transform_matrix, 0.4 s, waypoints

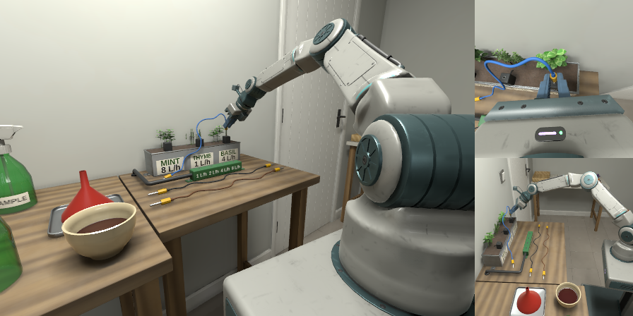R 830 -114 1027, 68 24 -69, 33 -94 0, 13. Base. Camera -54 315 1117, 85 -46 -24, -48 -88 0
matrix: 0.652 0.330 0.683 0.830 0.230 -0.944 0.236 -0.114 0.722 0.004 -0.691 1.027; gripper: 0.013
base: 0.000 0.000 0.000

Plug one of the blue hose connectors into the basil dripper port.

matrix: 0.658 0.330 0.677 0.830 0.229 -0.944 0.237 -0.114 0.717 0.000 -0.697 1.018; gripper: 0.000
base: 0.001 0.000 0.000
